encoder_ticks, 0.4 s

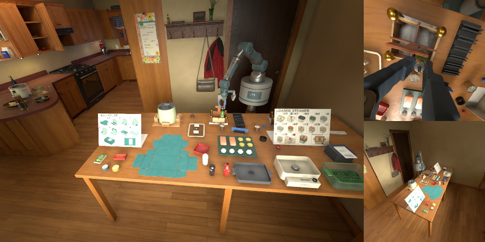R joints 28 51 89 3 40 -43, 572 -278 952, 0 4 -100, -21 98 4, 21. Torso joints 318. Base. Camera 2005 -75 1730, -76 -36 -55, -39 92 -7
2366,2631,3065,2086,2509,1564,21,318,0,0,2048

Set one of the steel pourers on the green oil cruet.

2365,2637,3062,2085,2505,1565,0,318,0,0,2048
